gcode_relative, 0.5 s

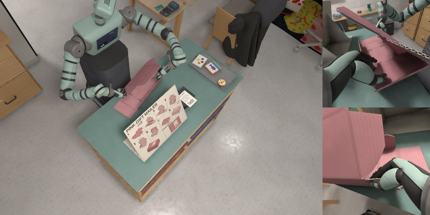R 467 -148 878, -31 81 -50, 90 8 -43, 0, tips 10 35 104, 18 41 105, 3 49 105. L 546 107 912, -55 -7 -83, -23 97 7, 37, tips 20 -26 104, 18 -85 106, 3 -67 104. Base. Camera 1184 -609 2239, -29 36 -89, 71 70 5

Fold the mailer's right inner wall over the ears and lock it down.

T1 G91 G1 X0.0 Y0.0 Z0.0 A0.0 B0.0 C0.0 S0.2
T2 G91 G1 X-0.2 Y3.3 Z-1.9 A-1.9 B-2.0 C-0.5 S59.2
T2 M100 (thumb) -6.8 21.8 1.0
T2 M100 (index) -0.2 10.9 -0.4
T2 M100 (middle) 2.0 -13.7 2.7
